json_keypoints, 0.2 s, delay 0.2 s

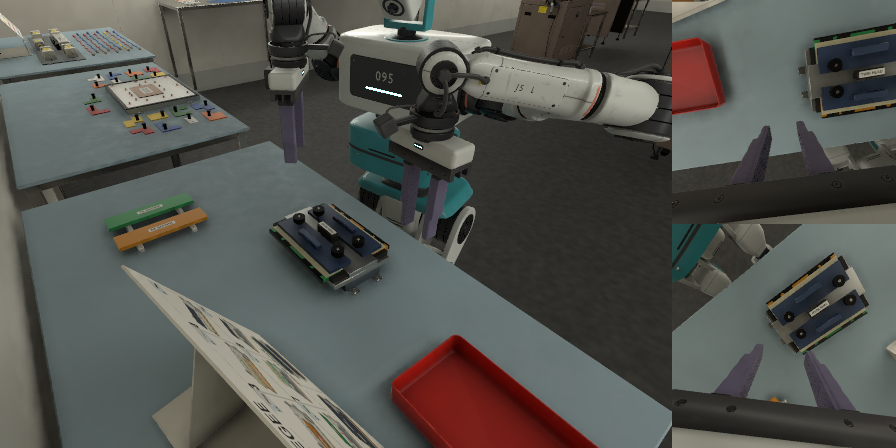R 404 -39 1059, 0 -1 -100, 84 55 -1, 65. L 406 261 1008, 0 0 -100, -24 -97 0, 40. Base. Camera 914 506 1404, -62 -52 -59, -65 76 0
{"right": {"points": [404.4, -37.2, 1178.8, 368.5, -61.8, 1059.1, 439.7, -15.3, 1058.4]}, "left": {"points": [406.4, 260.3, 1127.8, 398.9, 231.4, 1007.7, 413.3, 289.7, 1007.8]}, "base": [0.0, 0.0, 0.000]}

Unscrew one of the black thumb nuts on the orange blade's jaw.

{"right": {"points": [387.9, -9.5, 1101.2, 357.7, -7.1, 981.3, 417.6, -11.0, 981.2]}, "left": {"points": [407.3, 264.8, 1118.3, 399.5, 236.0, 998.3, 414.7, 294.1, 998.4]}}
